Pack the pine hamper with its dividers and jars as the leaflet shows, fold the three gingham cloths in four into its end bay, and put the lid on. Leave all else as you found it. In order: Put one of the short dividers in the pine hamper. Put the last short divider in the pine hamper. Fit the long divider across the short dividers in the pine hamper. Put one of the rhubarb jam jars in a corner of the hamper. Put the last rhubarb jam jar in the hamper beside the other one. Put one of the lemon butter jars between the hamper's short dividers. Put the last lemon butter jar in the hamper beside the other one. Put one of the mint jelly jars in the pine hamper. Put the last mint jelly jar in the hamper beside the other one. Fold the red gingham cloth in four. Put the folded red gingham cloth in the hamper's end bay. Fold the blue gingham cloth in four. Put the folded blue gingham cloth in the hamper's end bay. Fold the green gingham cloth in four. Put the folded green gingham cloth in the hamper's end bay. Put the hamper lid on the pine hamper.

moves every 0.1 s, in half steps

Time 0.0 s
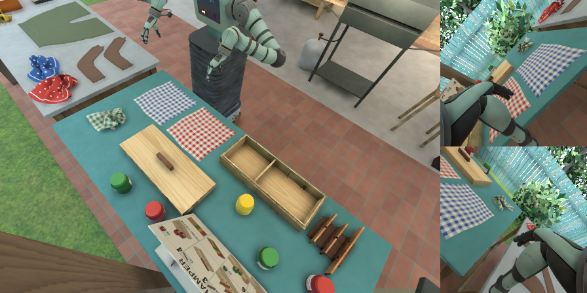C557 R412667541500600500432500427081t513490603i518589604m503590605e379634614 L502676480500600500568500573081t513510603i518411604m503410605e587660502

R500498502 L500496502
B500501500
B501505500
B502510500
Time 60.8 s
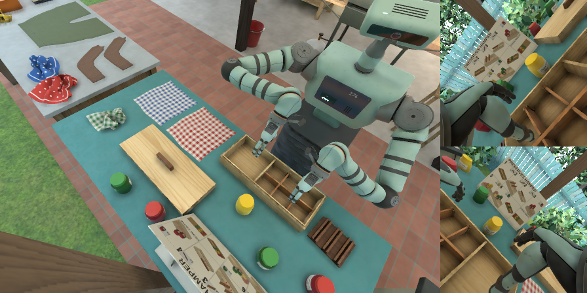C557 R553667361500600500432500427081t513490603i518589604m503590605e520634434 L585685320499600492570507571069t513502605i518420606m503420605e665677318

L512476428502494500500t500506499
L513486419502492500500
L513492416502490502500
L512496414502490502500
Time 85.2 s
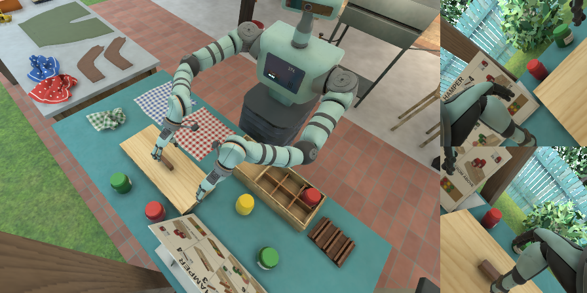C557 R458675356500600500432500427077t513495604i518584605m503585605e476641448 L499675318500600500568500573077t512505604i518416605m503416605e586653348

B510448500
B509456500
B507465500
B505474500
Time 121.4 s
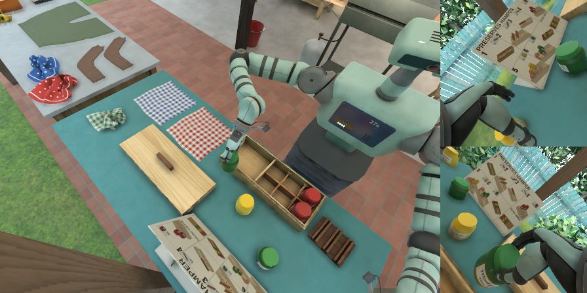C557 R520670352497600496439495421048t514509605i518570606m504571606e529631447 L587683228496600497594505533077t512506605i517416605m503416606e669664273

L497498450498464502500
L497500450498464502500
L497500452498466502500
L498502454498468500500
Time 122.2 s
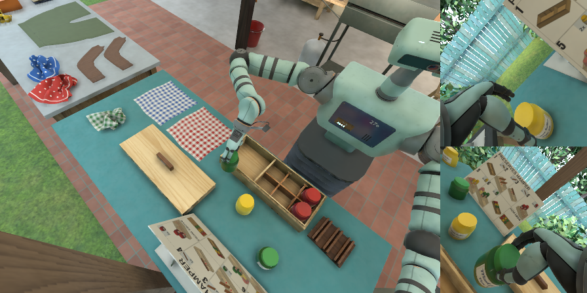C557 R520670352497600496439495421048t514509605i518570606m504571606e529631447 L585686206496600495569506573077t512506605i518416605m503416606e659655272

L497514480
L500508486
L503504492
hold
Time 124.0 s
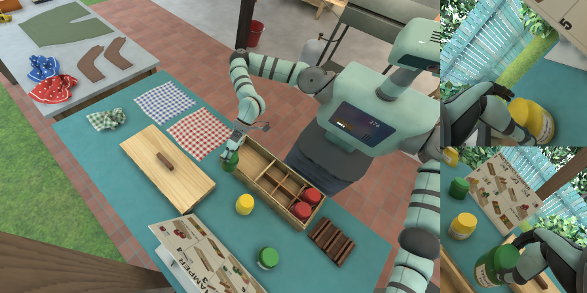C557 R520670352497600496440495421048t514509605i518570606m504571606e529631447 L584696202495600495568507573077t512506605i518416605m503416606e654653273

hold
L505496503
hold
Lt500498500i500503500m500502500
Lt500495500i500505500m500504500
hold
Lt500496500i500504500m500504500
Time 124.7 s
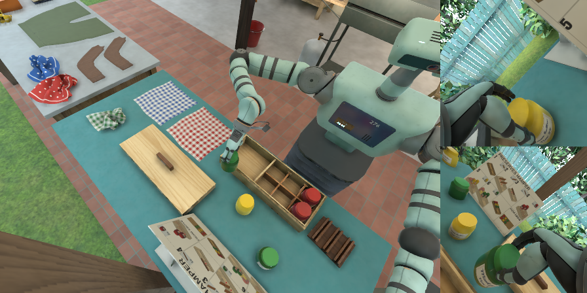C557 R520670352497600496439495421048t514509605i518570606m504571606e529631447 L584696202495600495568507573069t512501605i517421605m503419606e654653273

Lt500496500i500504500m500504500
Lt500496500i500504500m500504500
Lt500496500i500504500m500504500
Lt500496500i500504500m500504500
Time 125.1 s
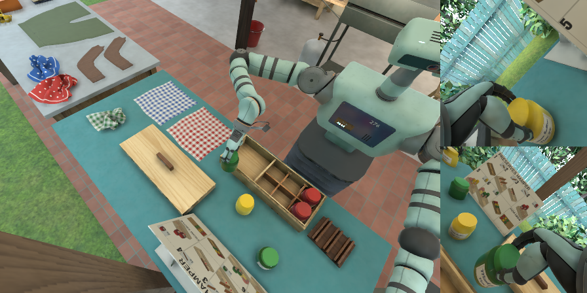C557 R520670352497600496439495421048t514509605i518570606m504571606e529631447 L584696202495600495568507573059t512497605i517426605m503424606e654653273

Lt500496500i500505500m500505500
Lt500499500i500504500m500505500
Lt500502500i500505500m500505500
Li500505500m500505500
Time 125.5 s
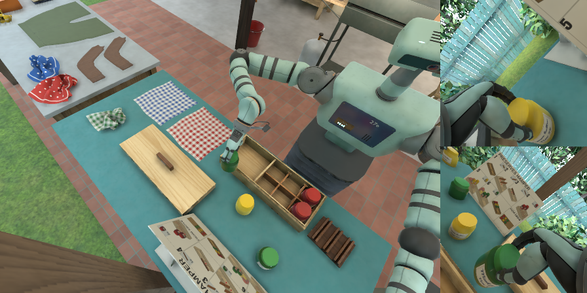C557 R520670352497600496439495421048t514509605i518570606m504571606e529631447 L584696202495600495568507573054t512496605i517430605m503429606e654653273

Lt500501500i501500500m500505500
Lt500501500i500499500m500506500
Lt501492500i500505499m500503499
Lt501477498i499515498m500507498
Lt503463493i499524495m501512496
Lt503461491i499525494m501514496
Lt503460490i499527493m501517496
hold
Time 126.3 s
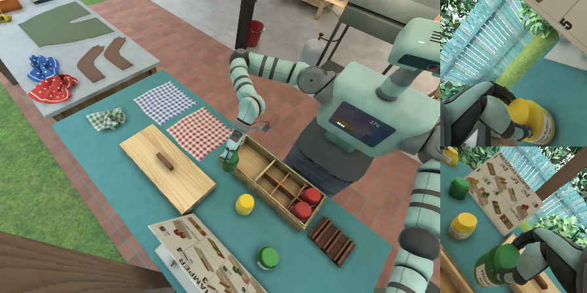C557 R520670352497600496439495421048t514509605i518570606m504571606e529631447 L584696202495600495568507573049t513494605i517434605m503433606e654653273

hold
Lm501516495
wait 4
L505496505
hold
hold
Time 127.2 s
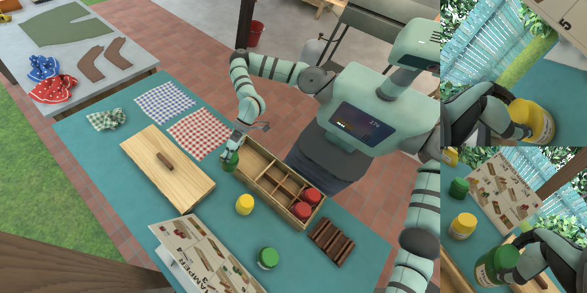C557 R520670352497600496440495421048t514509605i518570606m504571606e529631447 L584696202496600495568507573048t513494605i517434605m503433605e654654273

hold
L505492503
L505486503
L505476503t502460490i500526493
L505466505
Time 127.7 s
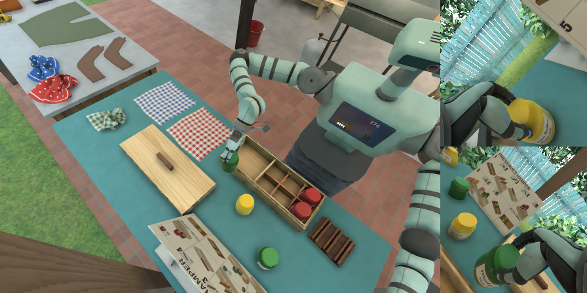C557 R520670352497600496440495421048t514509605i518570606m504571606e529631447 L584695202496600495568507573048t513495605i517434605m503434605e655654273

Rt504540487i498473494 L506458511
L505452520
L504450532
L506450542
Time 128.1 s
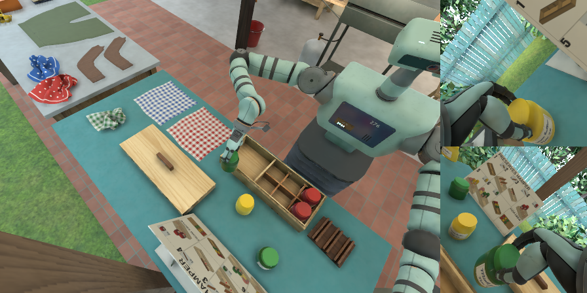C557 R520670352497600496439495421048t515509605i517570605m504570606e529631447 L584686206495600494568507573048t512495605i518434605m503434605e659656272

L505452550
L504452556
L504452558
L504454560
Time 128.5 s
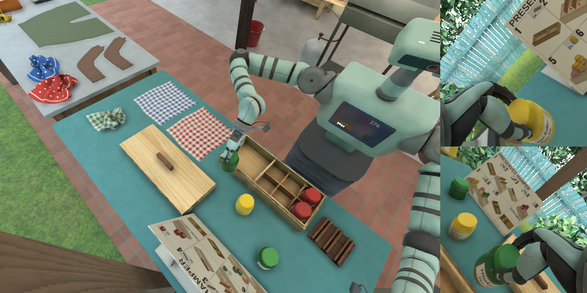C557 R520670352497600496439495421048t515509605i517570605m504570606e529631447 L585676217495600494568508573048t512495605i518434605m503434605e663660273

L503460564
Rt501540487 L499466569502502500500
L498476575502504500500
L497484581502506500500
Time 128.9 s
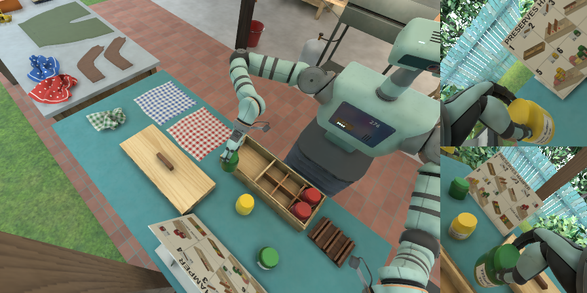C557 R520670352497600496440495421048t514509605i517570605m504570606e529631447 L584670232495600494569508572048t512495605i518434605m503434605e663664275

L495490583502506500500
L495492585500506500500
L496494587500506500500
L496494587502506500500
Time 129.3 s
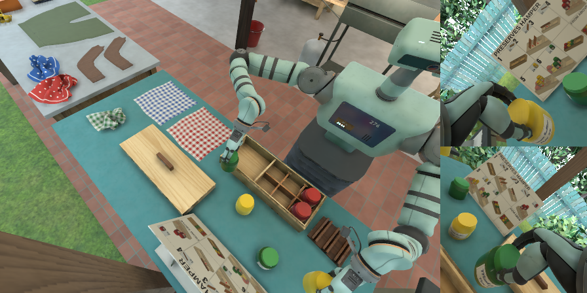C557 R520670352497600496439495421048t513509605i517570605m504571606e529631447 L583669250494600494572508569048t512495605i518434605m503434605e663670279

L495494585
L495494585502504500500
L496494587502506500500
L496494587502506498500
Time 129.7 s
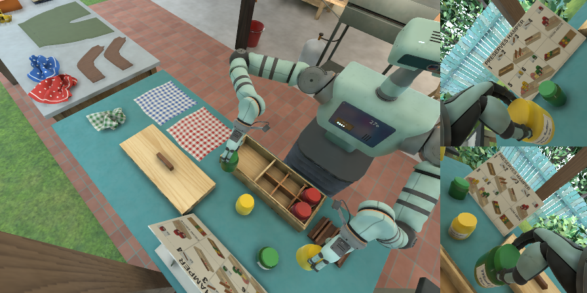C557 R520670352497600496439495421048t513509605i517570605m504571606e529631447 L581669269494600495574508567048t512495605i518434605m503434605e659674284

L495492585502506498500
L495492585500506500500
L496494587500506500500
L497494585502506500500e470510530
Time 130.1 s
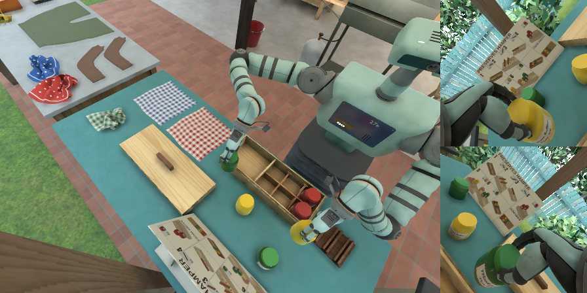C557 R520670352497600496439495421048t513509605i517570605m504571606e529631447 L580669287494600495577508564048t512495605i518434605m503434605e652678292

L497492585502506500500e474496514
L495492585500506500500e476482499
L495492585500506500500e476470487
L497492583502506500500e473456477
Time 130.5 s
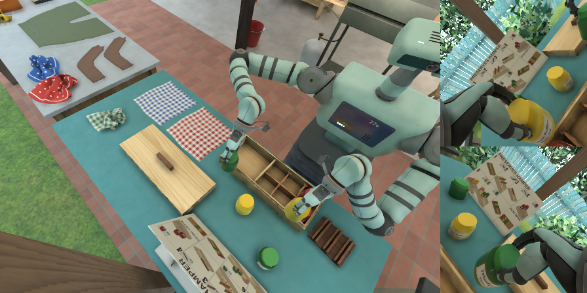C557 R520670352497600496439495421048t513509605i517570605m504571606e529631447 L578668306494600495579508560048t512495605i518434605m503434605e647675293

L499494579e472446472
L499498569502504498500e472442474
L499504555e479454481
L501510536502502500500e488472487
